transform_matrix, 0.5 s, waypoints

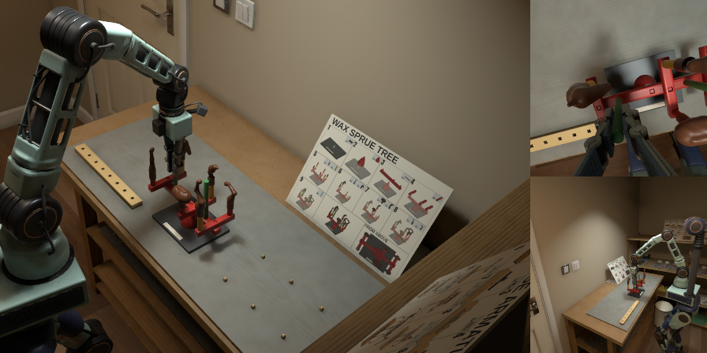R 437 185 177, 1 -1 -100, 16 -99 1, 12. Base. Camera -68 -945 1164, 45 63 -63, 85 -53 8
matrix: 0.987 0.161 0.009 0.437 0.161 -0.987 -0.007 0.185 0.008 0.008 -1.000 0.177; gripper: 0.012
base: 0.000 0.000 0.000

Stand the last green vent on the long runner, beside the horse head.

matrix: 0.987 0.161 0.010 0.438 0.161 -0.987 -0.006 0.185 0.008 0.008 -1.000 0.177; gripper: 0.025
